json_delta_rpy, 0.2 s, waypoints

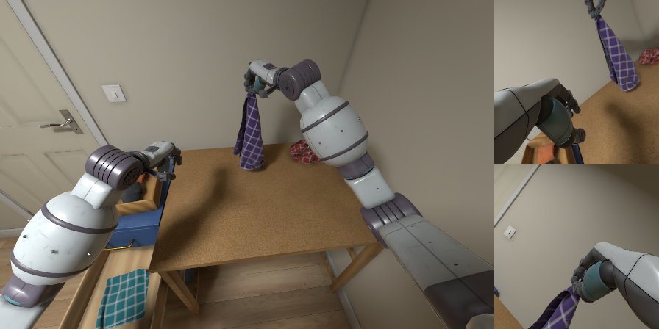R 882 -112 1252, 61 23 -76, 71 28 65, 0, tips 22 56 150, 30 68 153, 6 69 153. L 690 194 1051, 34 -6 -94, -92 19 -34, 36, tips 21 -30 153, 30 -86 154, 6 -87 155. Base. Head -7 41. Camera 166 -10 1506, 75 -9 -66, -12 -99 0

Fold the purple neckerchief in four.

{"right": {"position": {"x": -9.7, "y": -4.4, "z": 33.3}, "rotation": {"roll": 1.1, "pitch": -3.0, "yaw": -2.0}, "thumb": {"thumb_x": 2.1, "thumb_y": 14.5, "thumb_z": -6.2}, "index": {"index_x": -1.0, "index_y": -11.3, "index_z": -4.3}, "middle": {"middle_x": 0.4, "middle_y": -5.4, "middle_z": -2.3}}, "left": {"position": {"x": -0.1, "y": 0.1, "z": 0.0}, "grip": 0.30, "thumb": {"thumb_x": 0.1, "thumb_y": -0.1, "thumb_z": 0.0}, "index": {"index_x": 0.0, "index_y": -0.1, "index_z": 0.0}, "middle": {"middle_x": 0.1, "middle_y": 0.8, "middle_z": -0.1}}, "base": {"forward": -0.1, "left": 0.1, "turn_left": 0.0}}
